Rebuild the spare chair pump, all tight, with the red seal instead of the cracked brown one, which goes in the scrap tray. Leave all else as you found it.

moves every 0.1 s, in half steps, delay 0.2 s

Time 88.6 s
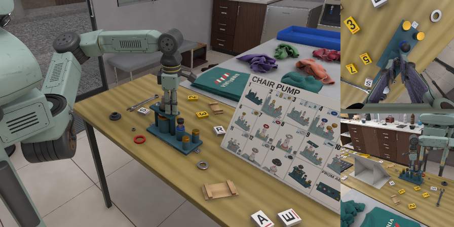C532 R498612442500600500489500401015e410561461

R500500502500390500500e502506502
R500500502500392500500e502502500
R500500502500392500500e500496498
R500500502500390500500e500500500
R500500502500390500500e500496498
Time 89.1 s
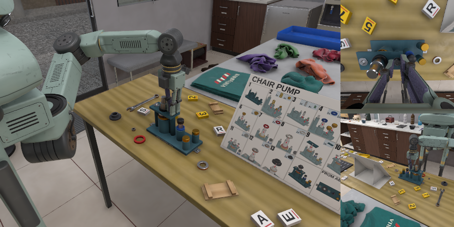C532 R498612442500600500577500436015e410562462

R500500502500390502500e504498499
R500500502500390502500e500494498
R500500502502392502500e500500500
R500500502502392500500e500496498
R500500502500406500510
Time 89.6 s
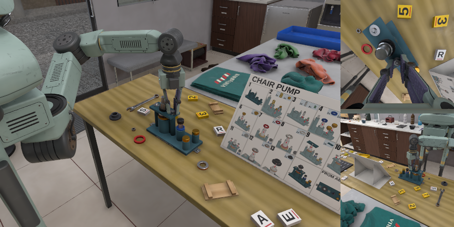C532 R498611442500600499595500530015e410561461

R498500502500480500506
R498500502502564500500
R500500500502606500500e513546519
R500500500500614500500
R500500500500614500500
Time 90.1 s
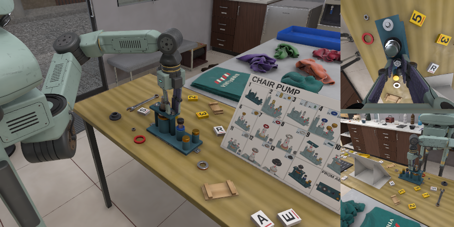C532 R498611442500600500589500545022e410562462

R500500500500612500500e505512505
R500500500500612500500
R500500500502612500500e502496498
R502502500502616500500e502502500
R500500500500614500500e498492498
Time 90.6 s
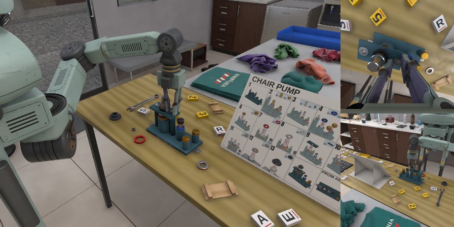C532 R498611442500600500589500455021e413570465

R500500500500612500500
R500500502500614500500e498494498
R500500500500616500500e500500500
R500498500500616500500e496492497
R500500500500614500500e498504502
